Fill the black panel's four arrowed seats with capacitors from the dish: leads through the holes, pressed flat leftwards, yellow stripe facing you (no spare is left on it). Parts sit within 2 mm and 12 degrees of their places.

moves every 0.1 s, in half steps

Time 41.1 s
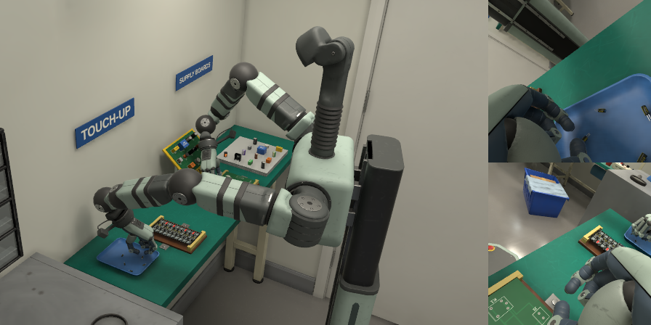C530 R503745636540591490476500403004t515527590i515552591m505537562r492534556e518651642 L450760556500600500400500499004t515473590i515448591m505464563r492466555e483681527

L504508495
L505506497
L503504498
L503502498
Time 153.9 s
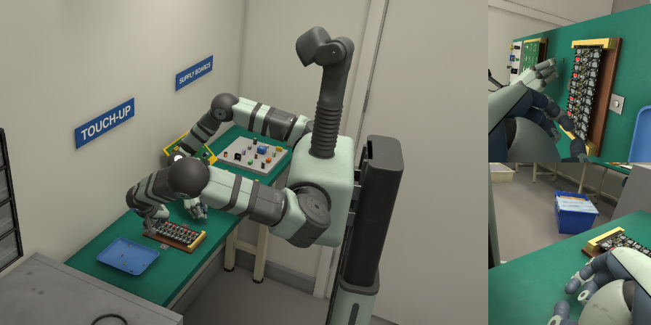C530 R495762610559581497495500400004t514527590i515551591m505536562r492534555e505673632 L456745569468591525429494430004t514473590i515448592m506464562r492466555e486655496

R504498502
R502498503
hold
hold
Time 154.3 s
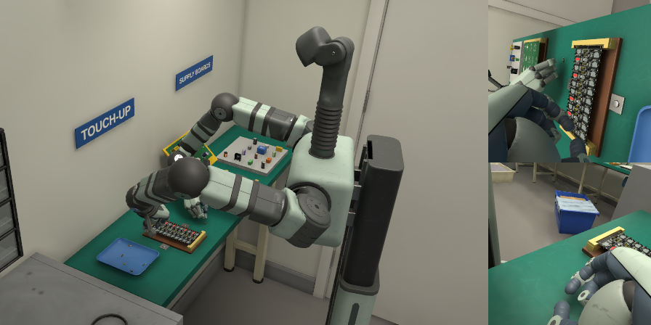C530 R495761610559581497495500400004t514527590i515551591m505536562r492534555e505673632 L456745569468591525429494430004t514473590i515448592m506464562r492466555e486655496

R501500494
R500500493
R501498490
R502498492
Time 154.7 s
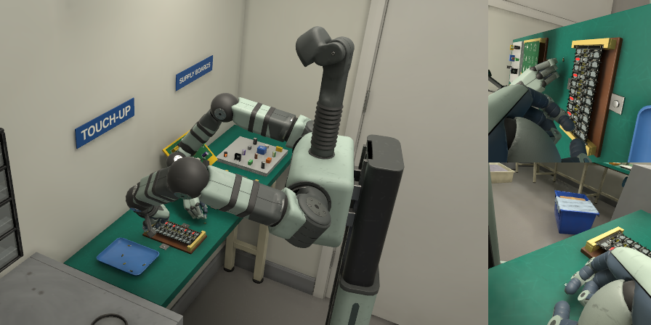C530 R495762610559581497495500400004t514527590i515551591m505536562r492534555e505673632 L456745569468591525429494430004t514473590i515448592m506464562r492466555e486655496

R500500493
R499500491
R499498491
R500498493
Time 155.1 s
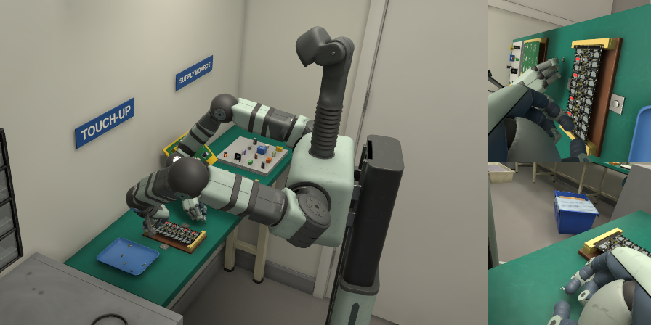C530 R494762608559581497495500400004t514527590i515551591m505536562r492534555e505673631 L456745569468591525429494430004t514473590i515448592m506464562r492466555e486655496

R500500493
R501500490
R501498490
R500498493
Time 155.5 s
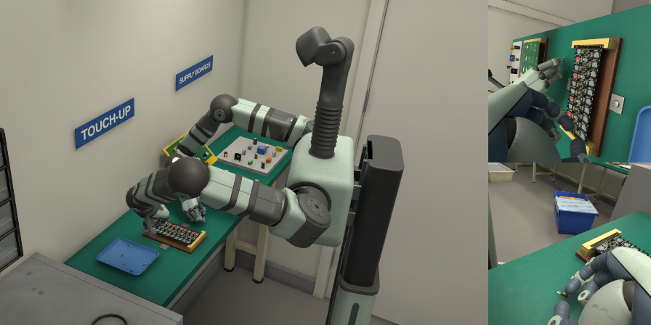C530 R493762606559581497495500400004t514527590i515551591m505536562r492534555e504673630 L456745569468591525429494430004t514473590i515448592m506464562r492466555e486655496

hold
hold
hold
R505498504
R507498507
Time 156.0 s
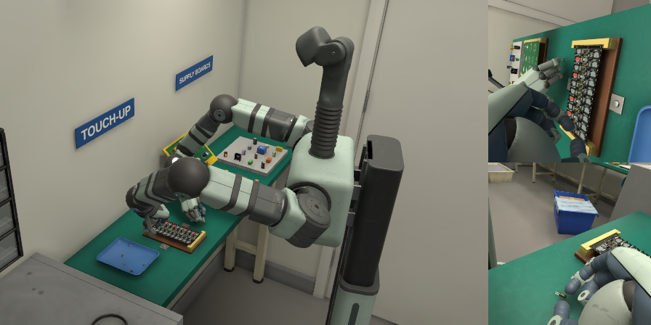C530 R493762606559581497495500400004t514527590i515551591m505536562r492534555e504673630 L456745569468591525429494430004t514473590i515448592m506464562r492466555e486655496

R508498509
R508498509
R507498510
R507498510
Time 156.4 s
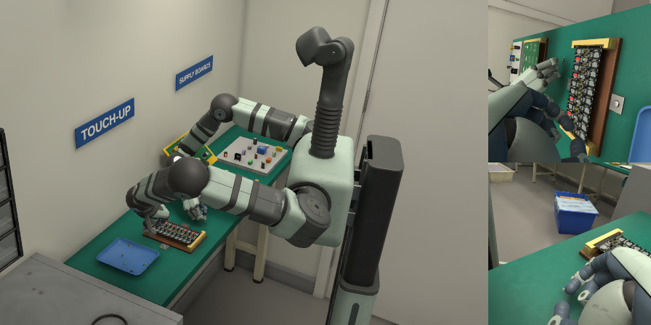C530 R494762608559581497495500400004t514527590i515551591m505536562r492534555e505673631 L456745569468591525429494430004t514473590i515448592m506464562r492466555e486655496

hold
R504498502
R504498502
R502498503
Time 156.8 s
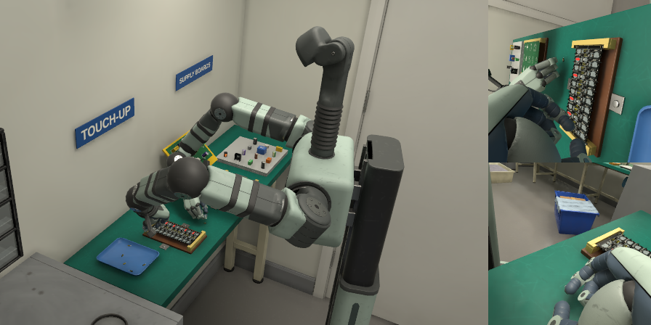C530 R495761609559581497495500400004t514527590i515551591m505536562r492534555e505673631 L456745569468591525429494430004t514473590i515448592m506464562r492466555e486655496

R502500503
R502500503
R504498502
R504498502
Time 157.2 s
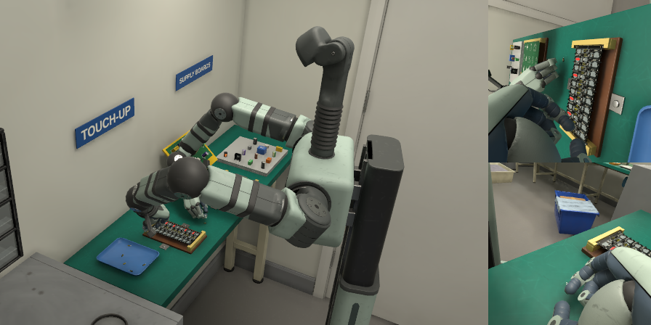C530 R495761610559581497495500400004t514527590i515551591m505536562r492534555e505673632 L456745569468591525429494430004t514473590i515448592m506464562r492466555e486655496

hold
hold
R502500496
R500500493
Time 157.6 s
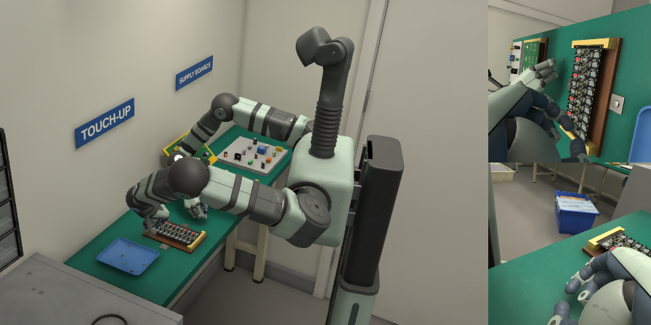C530 R495762610559581497495500400004t514527590i515551591m505536562r492534555e505673632 L456745569468591525429494430004t514473590i515448592m506464562r492466555e486655496

R499498491
R499498491
R501500490
R501500490
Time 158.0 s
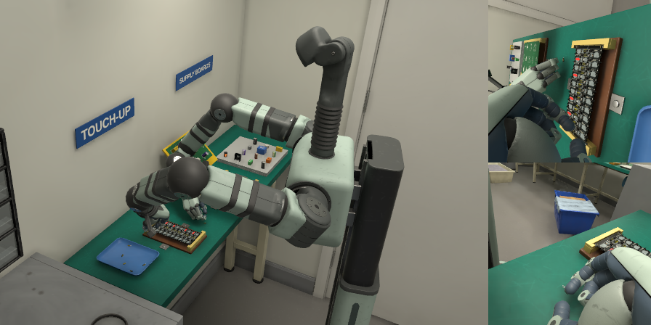C530 R494762608559581497495500400004t514527590i515551591m505536562r492534555e505673631 L456745569468591525429494430004t514473590i515448592m506464562r492466555e486655496

R500498493
R500498493
R499500491
R501500490
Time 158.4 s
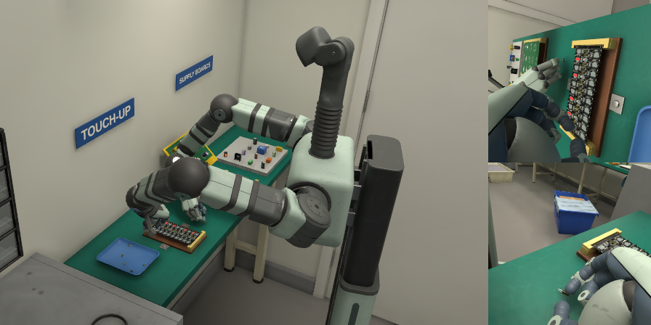C530 R493762607559581497495500400004t514527590i515551591m505536562r492534555e504673630 L456745569468591525429494430004t514473590i515448592m506464562r492466555e486655496

R502500492
R500498493
hold
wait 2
Rt500504500i500497500
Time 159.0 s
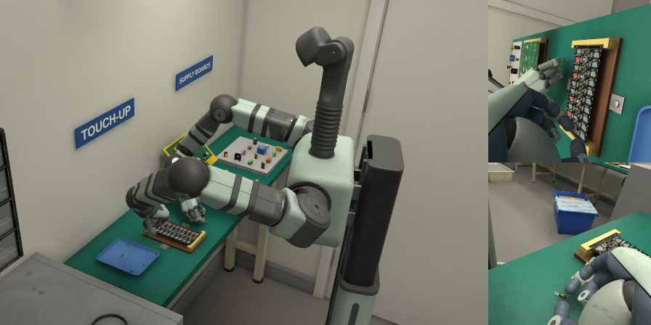C530 R493762606559581497495500400004t514527590i515551591m505536562r492534555e504673630 L456745569468591525429494430004t514473590i515448592m506464562r492466555e486655496

Rt500505500i500496500
Rt500505500i500495500
Ri500495500
Rt500503500i501495500
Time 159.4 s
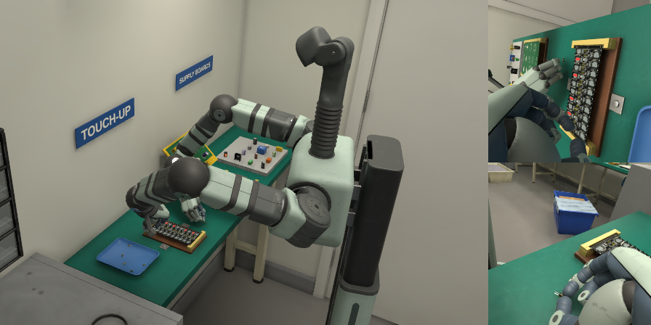C530 R493762606559581497495500400000t514532590i515547592m505536562r492534555e504673630 L456745569468591525429494430004t514473590i515448592m506464562r492466555e486655496

Rt500503500i501495500
Rt500503500
Rt500500499i500499499
Rt500502499i500497498m500500499r500500499
Rm500500498r500500498
Rm501500497r500500497
R503496498m500500498r500500498
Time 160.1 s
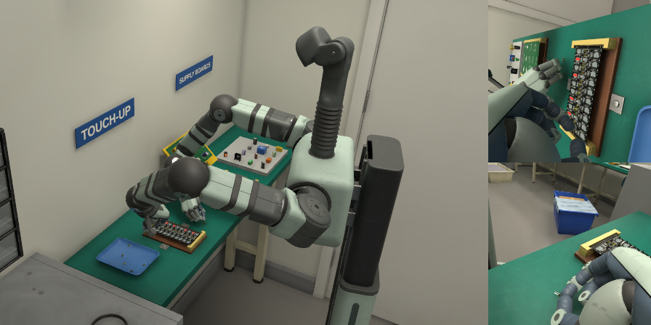C530 R493762606559581497495500400000t514534590i516543592m505536560r492534553e504673630 L456745569468591525429494430004t514473590i515448592m506464562r492466555e486655496

R503488498t501498499i500502499m500500501r500500501
R489480502t500495500i499507500r500500502
R468474507t500494500i499508500m500500502r500500503
R467478508500502500500m500500502
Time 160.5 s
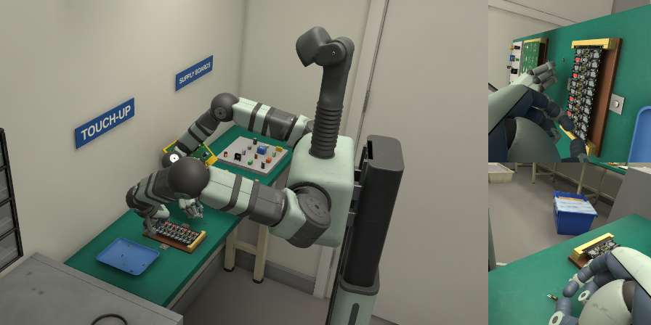C530 R490758606559581497495500400000t514530590i515548591m505536561r492534555e505673632 L456745568468591525429494430004t514473590i515448592m506464562r492466555e486655496

R484490506
R498496501
hold
hold
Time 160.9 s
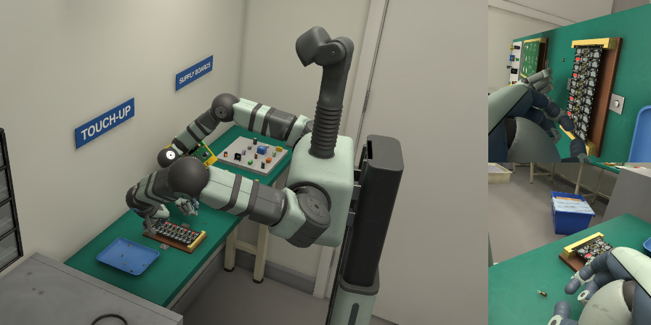C530 R487757607559581497494500400003t514528590i515551592m505536562r492534556e505674634 L456745569468591525429494430004t514473590i515448592m506464562r492466555e486655496

R505500497
R507504496
R509504496
R511504495
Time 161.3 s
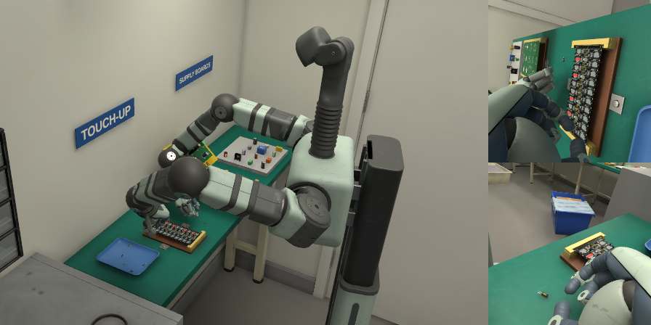C530 R488758606559581497494500400004t514528590i515551592m505536562r492534556e505674633 L456745569468591525429494430004t514473590i515448592m506464562r492466555e486655496

R511504495
R511506495
R511506495
R511506495
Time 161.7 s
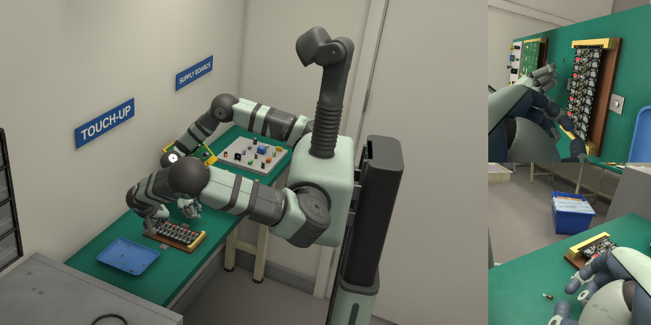C530 R490759606559581497495500400004t514528590i515551592m505536562r492534556e505673632 L456745569468591525429494430004t514473590i515448592m506464562r492466555e486655496

R511504495
R510504493500498500500
R510504493
R511504495
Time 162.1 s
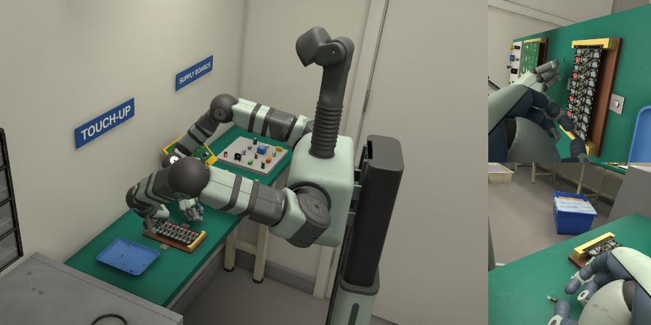C530 R492760604559581497495500400004t514528590i515551592m505536562r492534556e504673630 L456745569468591525429494430004t514473590i515448592m506464562r492466555e486655496

R511504495
R511506495
R511506495
R511504495
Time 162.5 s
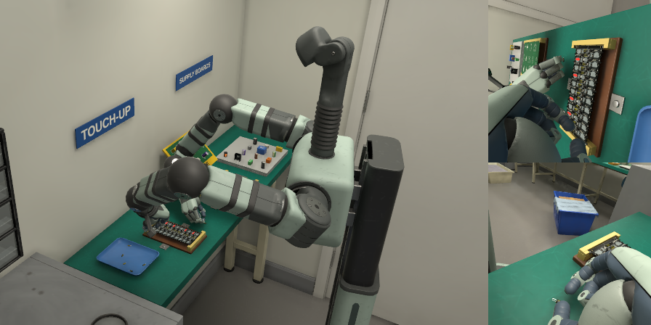C530 R493761604559581497495500400004t514528590i515551592m505536562r492534556e504673628 L456745569468591525429494430004t514473590i515448592m506464562r492466555e486655496

R509504496
R509506496
R508506497
R505508497
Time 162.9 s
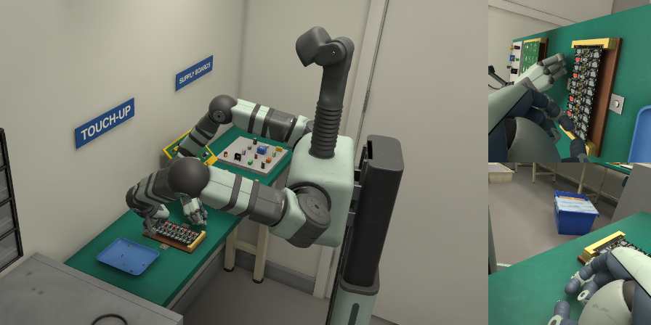C530 R495763603559581497495500400004t514528590i515551592m505536562r492534556e503673627 L456745569468591525429494430004t514473590i515448592m506464562r492466555e486655496

R503508498
R502504499
R502502499
R502504499
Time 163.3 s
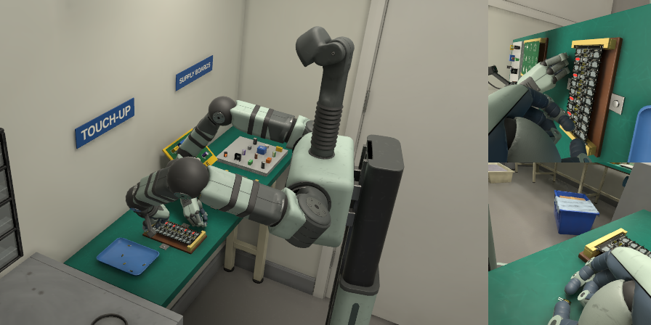C530 R495764603559581497495500400004t514528590i515551592m505536562r492534556e503674627 L456745569468591525429494430004t514473590i515448592m506464562r492466555e486655496

R503504501
R503504501
R503498501
hold
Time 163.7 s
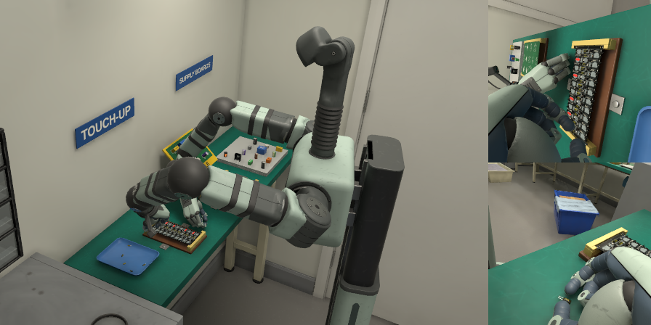C530 R495765603559581497495500400004t514528590i515551592m505536562r492534556e503674627 L456745568468591525429494430004t514473590i515448592m506464562r492466555e486655496

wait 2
R503498498
hold
R503498501
R504498502
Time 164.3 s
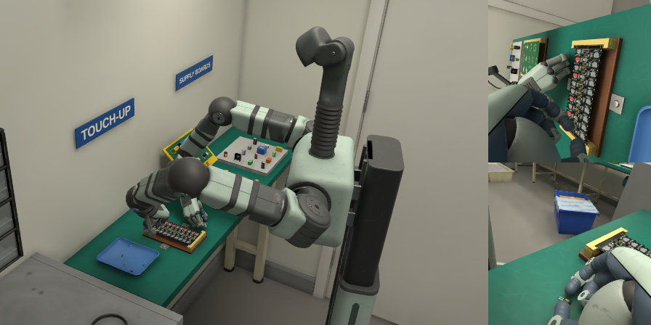C530 R495765603559581497495500400004t514528590i515551592m505536562r492534556e503674627 L456745569468591525429494430004t514473590i515448592m506464562r492466555e486655496

R504498502
R502498503
R502498503
R502498503
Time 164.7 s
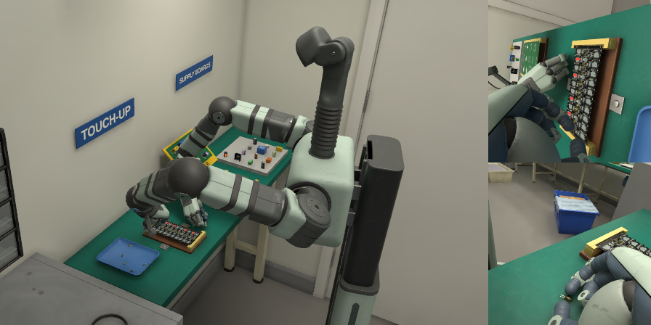C530 R495765604559581497495500400004t514528590i515551592m505536562r492534556e503674628 L456745569468591525429494430004t514473590i515448592m506464562r492466555e486655496

R502498503
R502498503
R504498502
R505500504
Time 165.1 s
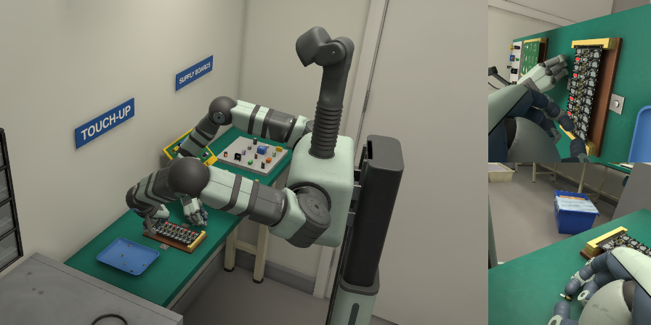C530 R495764604559581497495500400004t514528590i515551592m505536562r492534556e504674628 L456745569468591525429494430004t514473590i515448592m506464562r492466555e486655496

hold
hold
R502498499
R499498496
